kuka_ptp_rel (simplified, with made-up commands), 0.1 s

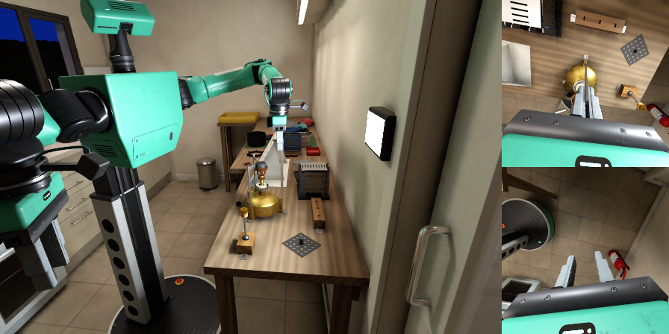R joints 129 93 -118 112 92 -102 -18, 424 -552 325, 0 -1 -100, 61 -79 0, 34. L joints 105 45 -106 112 -81 82 -102, 536 193 285, 0 0 -100, 23 -97 0, 4. Torso joints 771. Base. Camera 789 -705 566, -36 86 -36, 93 37 -5

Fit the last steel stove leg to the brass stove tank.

L: PTP_REL {A1 -0.81, A2 0.09, A3 -0.32, A4 0.47, A5 -0.95, A6 -0.67, A7 0.47}
L: GRIP(0.0)
